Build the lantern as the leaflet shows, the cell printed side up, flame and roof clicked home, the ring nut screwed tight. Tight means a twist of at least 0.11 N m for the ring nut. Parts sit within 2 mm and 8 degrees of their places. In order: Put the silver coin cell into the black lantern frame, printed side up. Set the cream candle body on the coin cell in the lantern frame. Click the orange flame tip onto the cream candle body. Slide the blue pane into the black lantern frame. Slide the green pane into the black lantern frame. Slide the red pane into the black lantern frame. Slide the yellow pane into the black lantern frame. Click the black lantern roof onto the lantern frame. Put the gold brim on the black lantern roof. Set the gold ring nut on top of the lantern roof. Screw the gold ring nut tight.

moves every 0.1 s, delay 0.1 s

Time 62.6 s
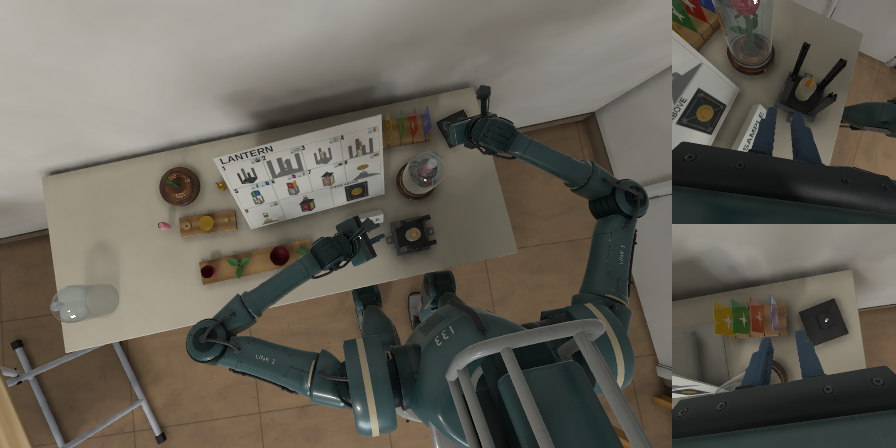C583 R576744347485587546596502527025e654704285 L529754276561573532543503410019e439704213

R479508519494509498497 L457494509501481498500
R486511514496506498500 L456494509501481498500
R494513509498503499497 L456494509501480498500
R498512505 L455493509501480498500
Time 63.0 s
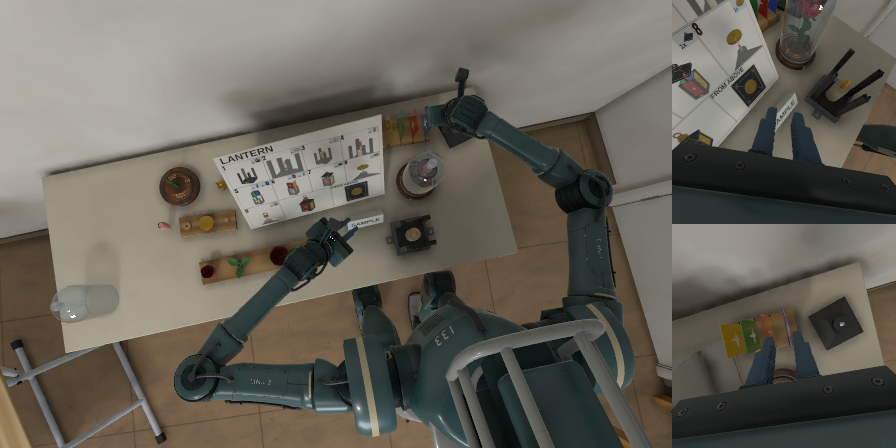C583 R568748354494592540599500515019e635703290 L510751280552570549567502425019e436697197

R500508502 L455493509502481498500
L455494509502481498500
L455494509502481498500
L455494508502481498500
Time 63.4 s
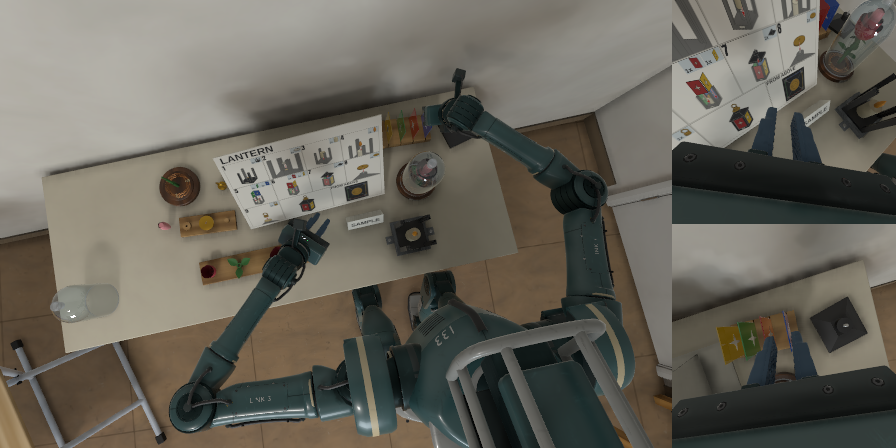C583 R568751355494591540599500515019e634704290 L491748284538567563585501447019e436692185

R501500500500500500497 L460494507502482498500
L466495506502485499500
L476497504501490499500
L485498502500494500500
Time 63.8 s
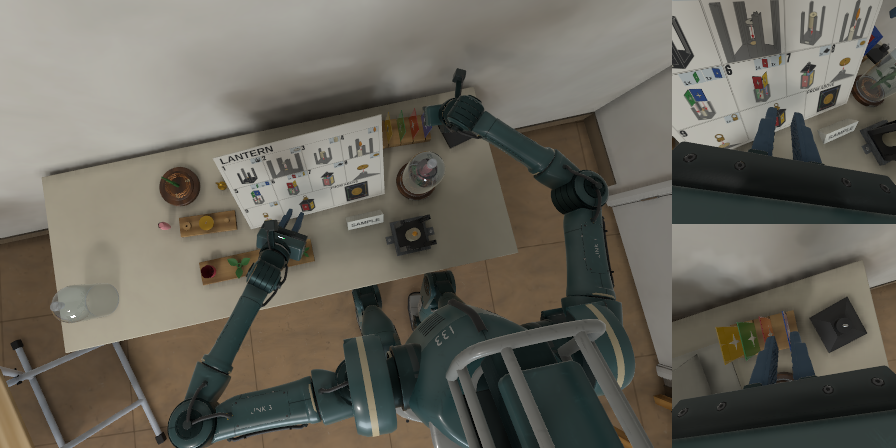C583 R568751355494591540599500515016e634705290 L475746287523564573595500469019e437689179

L493499501500497500500
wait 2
L500500500
R500501501
R500507503501500500500
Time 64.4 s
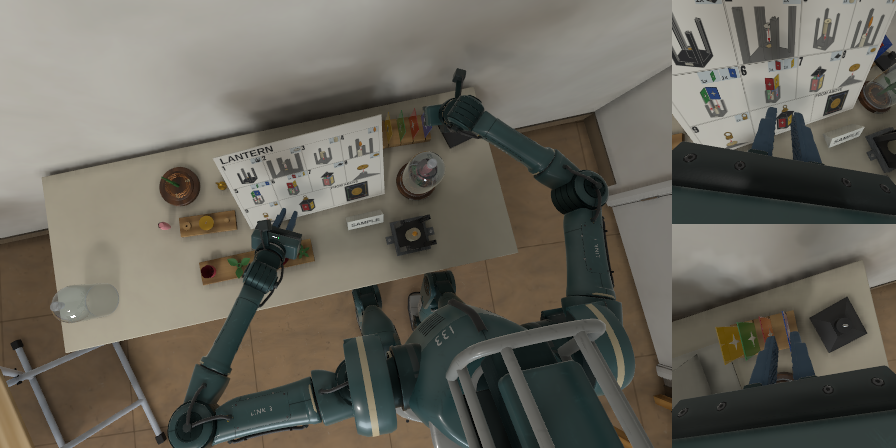C583 R568751355494591540599500515016e634705290 L473746287521564574596500473019e438688178

R499515505
R499522508501500500500
R499525509501499500500
R500523508
